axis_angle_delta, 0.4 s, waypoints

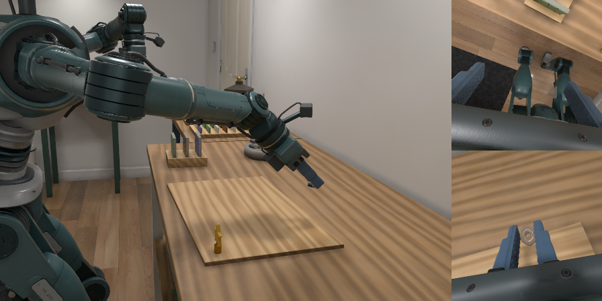R 560 -433 109, 69 -15 -71, -21 -98 0, 21. L 309 170 250, 0 0 -100, 0 -100 0, 110. Base. Camera 54 -1135 387, 38 89 -25, 92 -39 2

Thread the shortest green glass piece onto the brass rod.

right position: 2.1 8.0 5.6; rotation: 0.07 -0.01 1.00 7.0; gripper: 0.0
base: 0.0 0.0 0.0
